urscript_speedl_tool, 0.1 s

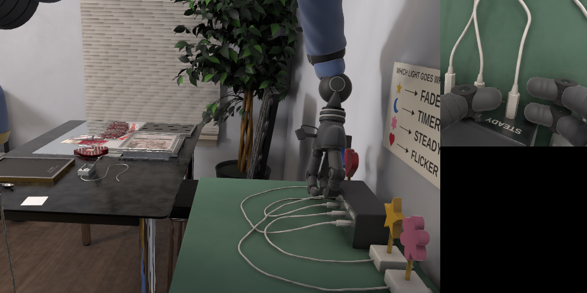R 254 364 902, -9 93 -37, -7 36 93, 24, tips 0 -24 159, 15 23 160, -15 23 160. Camera 402, 1 26 96, 100 -3 0

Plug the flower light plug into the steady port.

speedl(in_tool([0.007, -0.002, -0.032, 0.00, 0.00, 0.00]), a=5)
rq_move(215)
set_thumb([0.000, 0.000, 0.000])
set_index([0.000, 0.000, 0.000])
set_middle([0.000, 0.000, 0.000])
